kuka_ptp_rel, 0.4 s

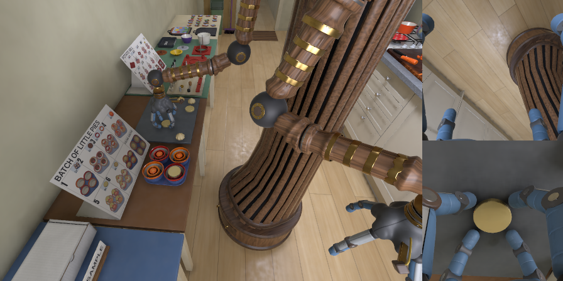R joints 13 1 2 80 0 -81 -39, 520 -353 32, 0 0 -100, 91 41 0, 70, tips 0 -45 179, 44 0 179, 0 44 179, -44 0 178. L joints -23 26 128 120 -20 -103 53, 110 589 223, 0 0 -100, 97 -25 0, 195, tips 0 110 179, 110 0 179, 0 -110 179, -110 0 179. Torso joints 707. Base. Camera 580 623 841, -23 -66 -72, -94 34 -1

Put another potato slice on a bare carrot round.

R: GRIP(61.0)
R: SET_thumb({thumb_x 0.0, thumb_y 5.1, thumb_z -0.1})
R: SET_index({index_x -3.3, index_y -0.1, index_z -0.1})
R: SET_middle({middle_x 0.1, middle_y -4.4, middle_z -0.2})
R: SET_ring({ring_x 4.1, ring_y 0.0, ring_z 0.1})
